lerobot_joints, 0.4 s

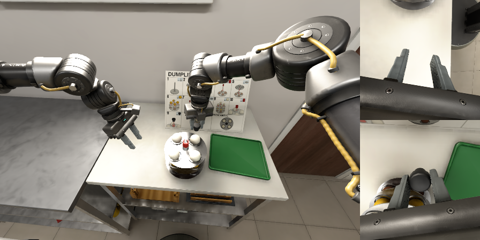R joints 110 -5 -125 75 -59 28 -25, 579 -27 112, 1 0 -100, 28 -96 0, 34. L joints 108 45 -108 120 -61 18 -117, 446 211 143, -8 -34 -94, -97 24 0, 38. Torso joints 745. Base. Camera 132 8 584, 71 7 -70, 9 -100 0
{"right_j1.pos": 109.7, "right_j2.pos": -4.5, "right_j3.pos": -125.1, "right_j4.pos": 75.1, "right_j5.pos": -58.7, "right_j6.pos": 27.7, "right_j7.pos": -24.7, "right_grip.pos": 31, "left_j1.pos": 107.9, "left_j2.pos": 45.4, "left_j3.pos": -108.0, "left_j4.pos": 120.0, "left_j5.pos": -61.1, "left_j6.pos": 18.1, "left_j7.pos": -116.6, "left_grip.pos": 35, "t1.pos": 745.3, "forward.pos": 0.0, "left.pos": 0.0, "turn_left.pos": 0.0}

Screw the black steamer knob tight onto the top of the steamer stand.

{"right_j1.pos": 121.0, "right_j2.pos": -3.5, "right_j3.pos": -119.9, "right_j4.pos": 86.9, "right_j5.pos": -60.2, "right_j6.pos": 32.4, "right_j7.pos": -33.9, "right_grip.pos": 0, "left_j1.pos": 107.9, "left_j2.pos": 45.5, "left_j3.pos": -108.0, "left_j4.pos": 120.0, "left_j5.pos": -61.1, "left_j6.pos": 18.0, "left_j7.pos": -116.6, "left_grip.pos": 35, "t1.pos": 745.2, "forward.pos": 0.1, "left.pos": 0.0, "turn_left.pos": 0.0}
